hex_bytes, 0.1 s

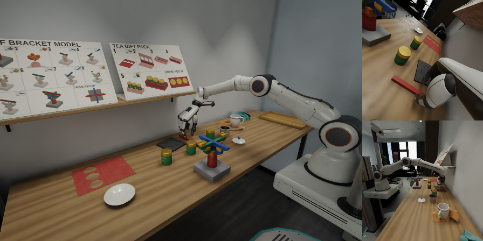R 47 481 1076, 0 100 -1, -80 0 -60, 18, tips 22 39 177, 22 95 178, 9 61 105, -14 57 93, -31 56 84. Base. Camera 536, 0 34 94, 100 1 0

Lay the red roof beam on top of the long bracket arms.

7FE7FC84B800800800DE6800800800800800800800800800800800800800800800800800800
